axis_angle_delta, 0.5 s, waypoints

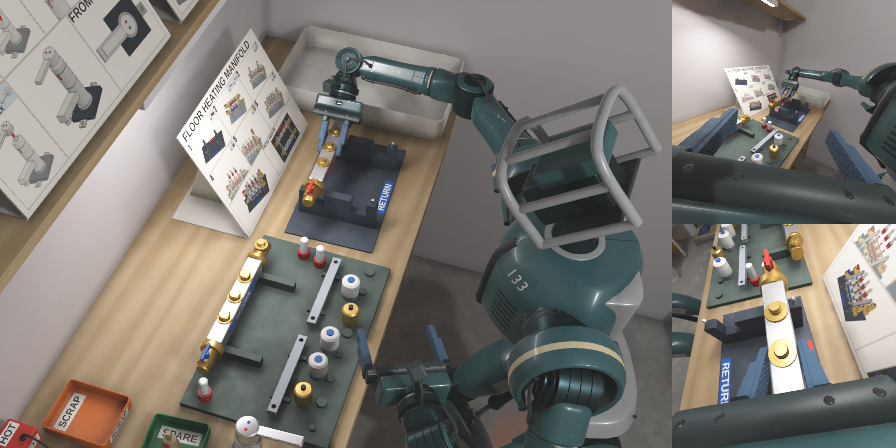R 460 -492 918, 17 73 -66, 97 -24 0, 34. L 322 160 1113, 23 -97 -7, -97 -22 -12, 110. Base. Camera 431 953 2241, 0 -68 -74, -100 -5 4

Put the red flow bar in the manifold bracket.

right position: -0.2 0.2 -3.4; rotation: 0.77 -0.63 0.06 0.2; gripper: 0.0
left position: -0.1 0.1 0.1
base: 0.0 0.0 0.0
